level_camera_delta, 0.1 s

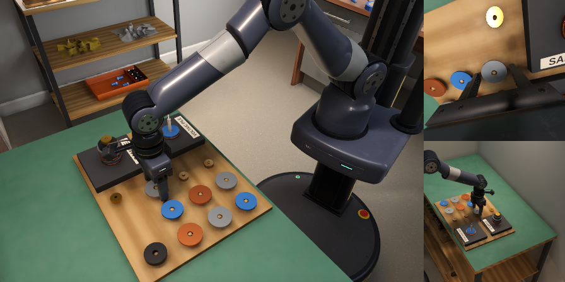R -133 621 516, 1 100 0, -58 0 82, 68. Base. Camera 656, 0 68 74, 100 -1 0

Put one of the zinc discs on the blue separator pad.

R499500500500500500473 B500500500
